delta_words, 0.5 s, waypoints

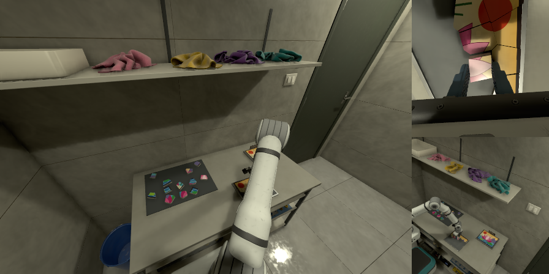R 320 783 596, 0 100 0, -33 0 94, 34. Base. Camera 824, 0 56 83, 100 0 0

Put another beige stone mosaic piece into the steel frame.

R left 3 down 8 away 1 tipaway 0 close 6 B500500500
